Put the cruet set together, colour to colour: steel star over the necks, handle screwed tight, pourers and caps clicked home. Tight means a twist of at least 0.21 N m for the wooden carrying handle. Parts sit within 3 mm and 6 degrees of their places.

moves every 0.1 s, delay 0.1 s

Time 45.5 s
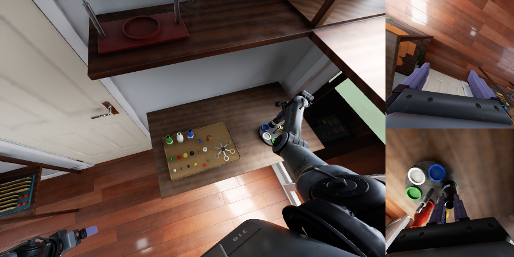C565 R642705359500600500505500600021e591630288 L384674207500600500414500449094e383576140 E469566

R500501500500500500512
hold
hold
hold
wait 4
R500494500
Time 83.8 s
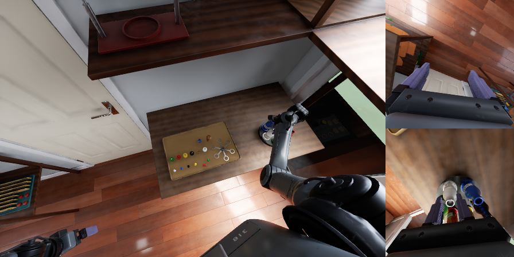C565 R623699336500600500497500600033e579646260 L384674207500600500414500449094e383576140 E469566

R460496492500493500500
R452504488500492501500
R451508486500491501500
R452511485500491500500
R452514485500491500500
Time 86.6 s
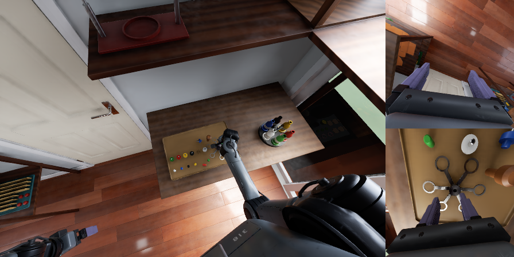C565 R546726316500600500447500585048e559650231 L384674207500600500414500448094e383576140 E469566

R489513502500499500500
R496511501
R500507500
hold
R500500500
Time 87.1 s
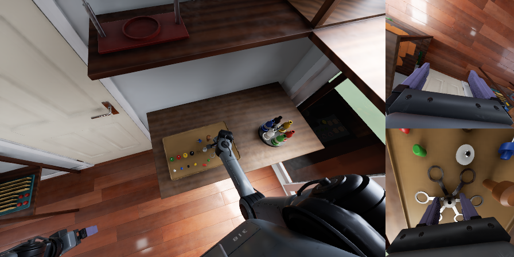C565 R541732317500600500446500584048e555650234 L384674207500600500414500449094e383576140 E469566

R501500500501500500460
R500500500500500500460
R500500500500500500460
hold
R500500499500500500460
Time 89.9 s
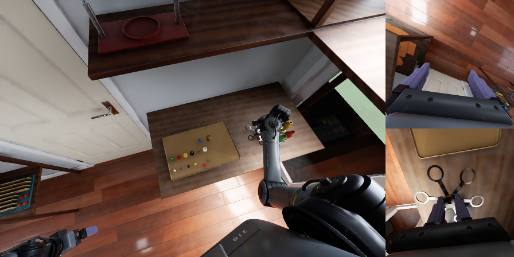C565 R600694332500600500469500595027e575649247 L384674207500600500414500449094e383576140 E469566

R548487514500505499500
R549490514500505499500
R549493515500505499500
R548496514500505500500
R545500513500504500500
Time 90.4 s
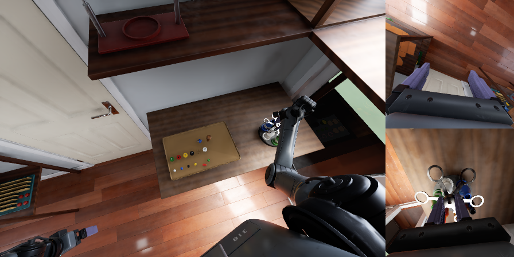C565 R627689340500600500478500598027e584645261 L384674207500600500414500449094e383576140 E469566

R534506510501503499500
R520511506501503499500
R508512502
R503509501
R500505500
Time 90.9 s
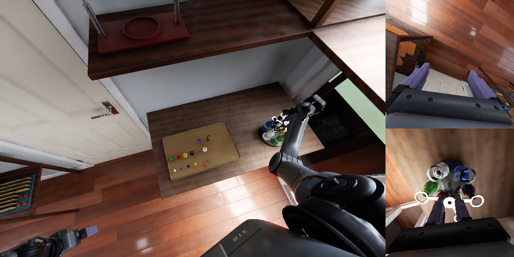C565 R640693343500600500483500599027e588641271 L384674207500600500414500449094e383576140 E469566

R500502500
R500501500
hold
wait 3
R500500500
R500503500
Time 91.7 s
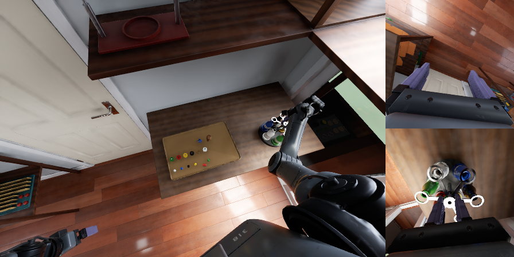C565 R640694343500600500483500598027e587641271 L384674207500600500414500449094e383576140 E469566

R500505500
R500505500
R500505500
R500505500
R500505500
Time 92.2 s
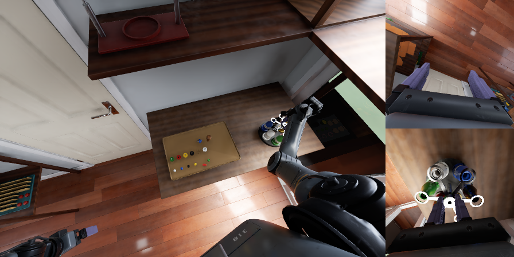C565 R640697343500600500483500598027e587641272 L384674207500600500414500449094e383576140 E469566

R500504500
R500503500
R500502500
R500503500
R500505500500500500500
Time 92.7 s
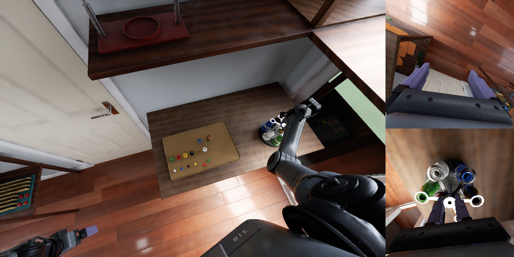C565 R640699343500600500483500598027e587641272 L384674207500600500414500449094e383576140 E469566

R500508500
R499500499
hold
hold
R500499501
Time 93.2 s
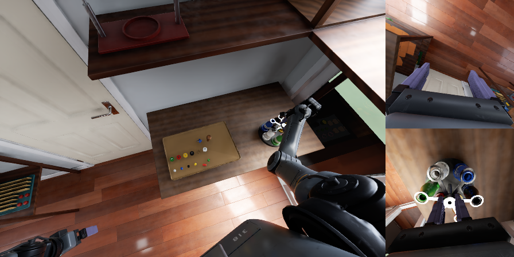C565 R640699343500600500483500598027e587641272 L384674207500600500414500448094e383576140 E469566

hold
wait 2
R500500501
R501501501
hold
hold
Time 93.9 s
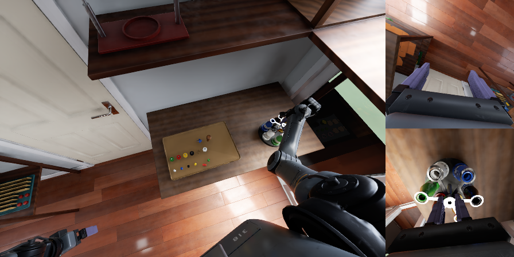C565 R640699343500600500483500598027e587640273 L384674207500600500414500449094e383576140 E469566

R499501501
hold
R498501500
hold
hold
R499501499
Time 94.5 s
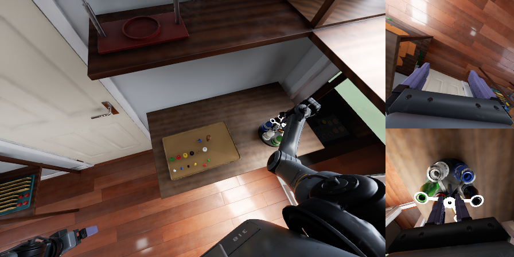C565 R640699343500600500483500598027e587640272 L384674207500600500414500448094e383576140 E469566

hold
R500502499
hold
hold
R501501500
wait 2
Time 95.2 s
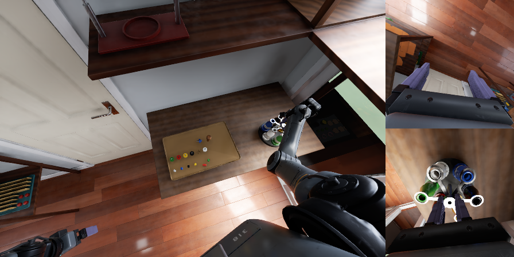C565 R641699343500600500483500598027e586641272 L384674207500600500414500449094e383576140 E469566

R500500501
R500500501
R499500500
R499500500
hold
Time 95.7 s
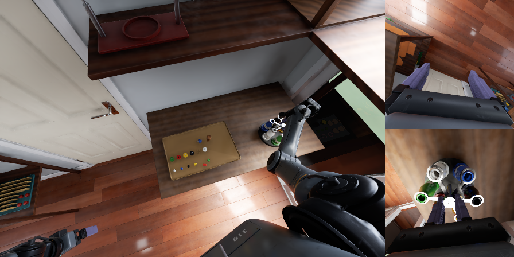C565 R640700343500600500483500598027e586640272 L384674207500600500414500449094e383576140 E469566

hold
R500500500
R500503500
R499505500
R499505500
R499505500
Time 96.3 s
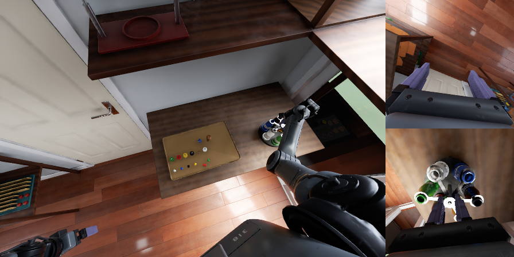C565 R640701343500600500483500598027e586640273 L384674207500600500414500449094e383576140 E469566

R499506500
hold
hold
R499501500500500501513
hold
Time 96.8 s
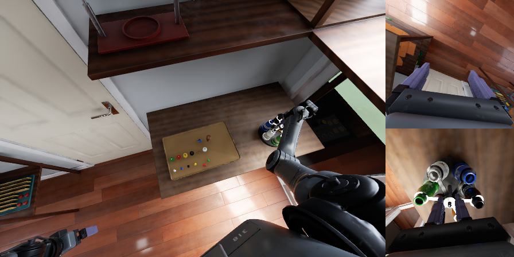C565 R640703343500600500483500598027e586640273 L384674207500600500414500449094e383576140 E469566

hold
hold
hold
hold
R501494500500499500500
R500487500500497500500
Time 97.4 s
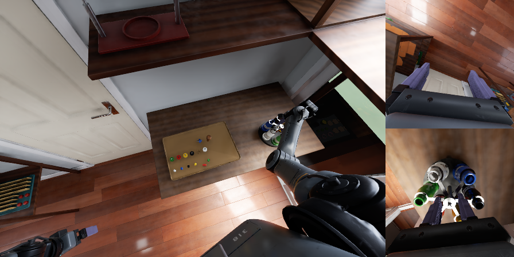C565 R640703343500600500483500598040e586640273 L384674207500600500414500449094e383576140 E469566

R493482499500492500500
R484482498500486500512
R475488497500484500500
R470494497500484500500
R467498497499483500500
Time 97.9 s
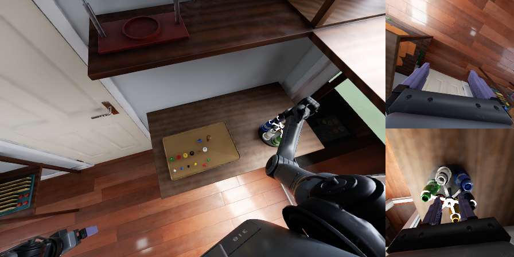C565 R634695342500600500465500594047e584643268 L384674207500600500414500449094e383576140 E469566

R467500497500483500500
R467501497500482501500
R466502496500482501500
R467502497500483500500
R467502496500483500500
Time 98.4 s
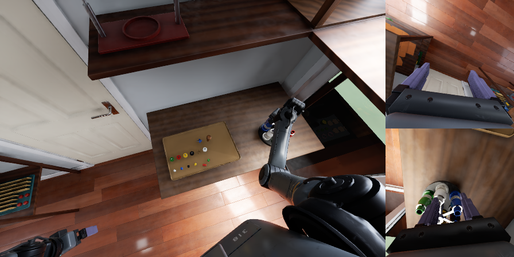C565 R616695341500600500436500577052e577647260 L384674207500600500414500449094e383576140 E469566

R467502496500482500500
R467503496500482500500
R467503497500482501500
R467503497500482501500
R467503497500482500500
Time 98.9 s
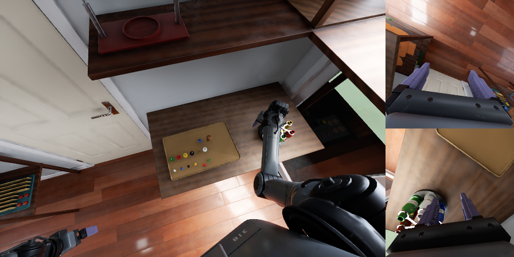C565 R597696339500600500414500551052e571649253 L384674207500600500414500449094e383576140 E469566

R467503496500482500500
R467503496500482500500
R467503497500481500500
R467503497500481501500
R467503497500482501500
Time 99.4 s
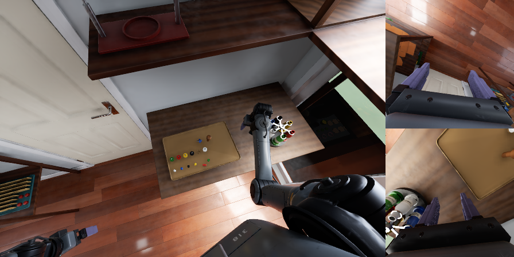C565 R579698337500600500402500518052e567650248 L384674207500600500414500449094e383576140 E469566

R467503497500482500500
R467503496500482500500
R468503496500482500500
R468504496500482500500
R468504497500483500500
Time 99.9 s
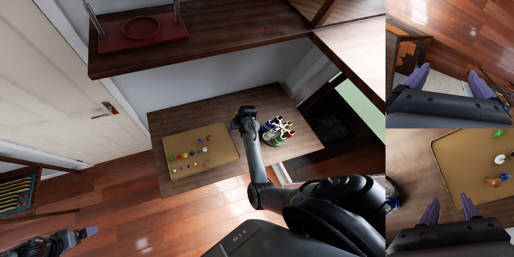C565 R561700335500600500401500483052e564650245 L384674207500600500414500449094e383576140 E469566

R467504497500483501500
R467504497500482501500
R467505496500482500500
R468506497500483500500
R468506497500483500500
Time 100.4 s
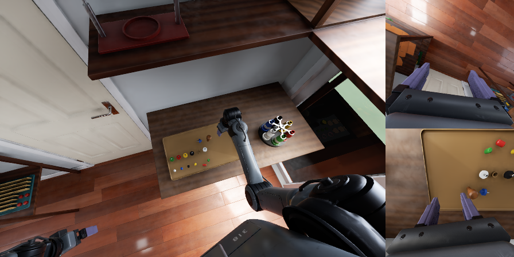C565 R542702333500600500413500451052e562650245 L384674207500600500414500449094e383576140 E469566

R468507497500483501500
R470510497500484501500
R475514497500484500500
R483517498500485500500
R491514499500491501500
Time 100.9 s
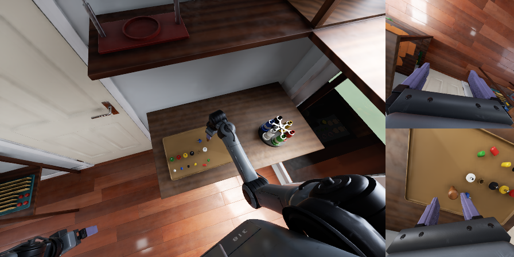C565 R526707332500600500433500426052e560650248 L384674207500600500414500449094e383576140 E469566

R497509500
R500506500500500500500
R500503500
hold
hold
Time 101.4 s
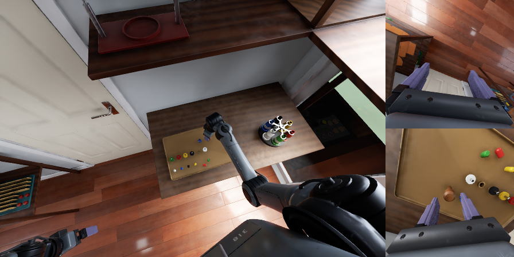C565 R524712332500600500439500421052e560650249 L384674207500600500414500449094e383576140 E469566

hold
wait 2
R501504500
R501509500
R501516500
R500521500
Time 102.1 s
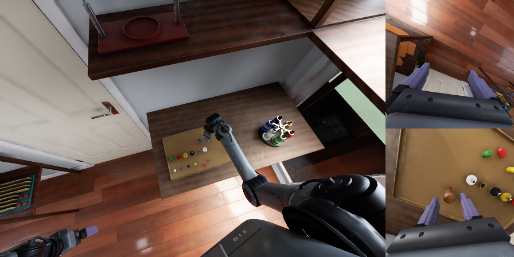C565 R524715332500600500439500421052e560650250 L384674207500600500414500449094e383576140 E469566

R500522500
R500520500
R500514500
R500509500
hold
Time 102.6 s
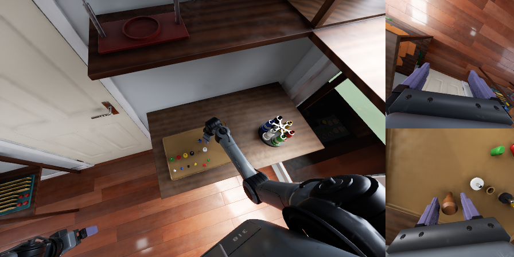C565 R524725332500600500439500421052e561649252 L384674207500600500414500449094e383576140 E469566

hold
R500500501500500500460
R500500500500500500460
R500500500500500500460
hold
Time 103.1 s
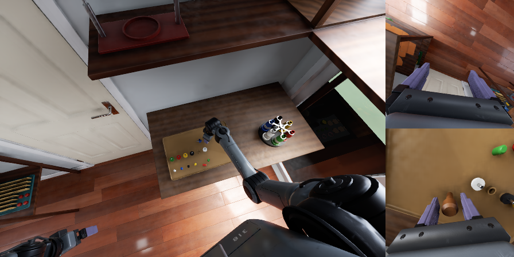C565 R524726332500600500439500421051e561649252 L384674207500600500414500449094e383576140 E469566

R500500500500500500460
R500500500500500500469
R500500500
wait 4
R500494500
R501487500500499500500
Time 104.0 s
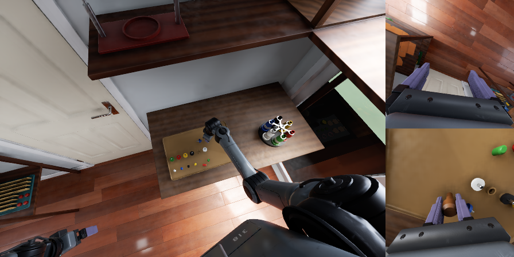C565 R524726332500600500439500421030e561649252 L384674207500600500414500449094e383576140 E469566

R507479501500498500500
R516473502500496500500
R530473503500495500500
R542476504500495500500
R548479505500495500500
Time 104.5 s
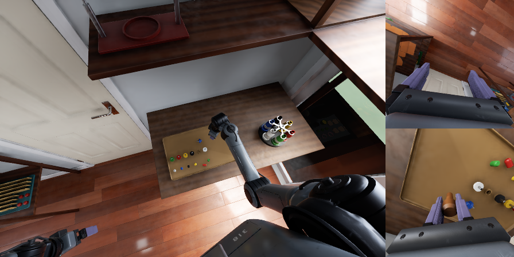C565 R534713333499600500444500417030e562650248 L384674207500600500414500449094e383576140 E469566

R549482505500494500500
R550484506500494499500
R550484506500494499500
R551484506500493499500
R550484505500493500500
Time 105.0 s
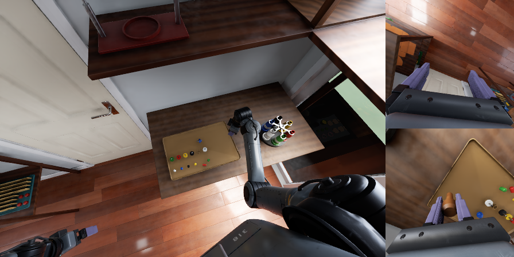C565 R561703335499600500454500411030e561650246 L384674207500600500414500449094e383576140 E469566

R550484506500493500500
R550485506500493499500
R551485506500493499500
R551484505500493500500
R550484505500493500500
